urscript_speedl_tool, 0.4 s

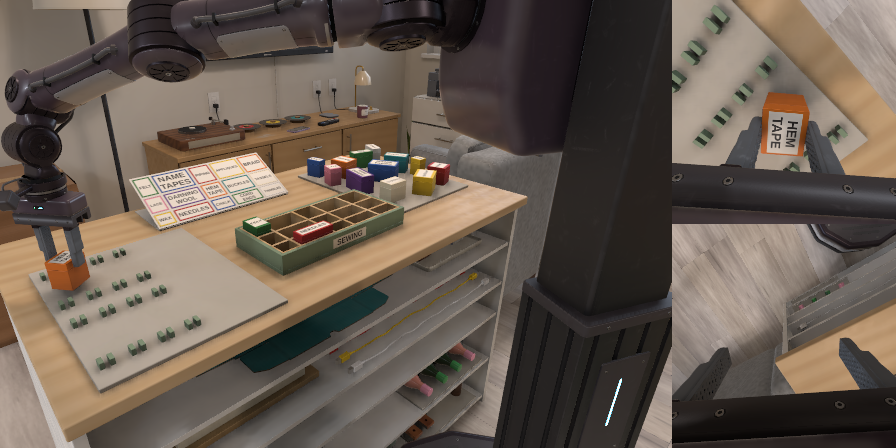R 551 299 1109, 0 100 0, -95 0 -31, 110. L -486 392 723, 1 100 0, -99 1 15, 42. Base. Camera 467, 0 41 91, 100 0 0

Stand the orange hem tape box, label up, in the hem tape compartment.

speedl(in_tool([0.001, 0.000, 0.000, 0.00, 0.00, 0.00]), a=5) # right
rq_move(0) # right
speedl(in_tool([-0.089, -0.129, -0.158, 0.00, 0.01, 0.20]), a=5) # left
rq_move(165) # left
set_base([0.000, 0.000, 0.000])
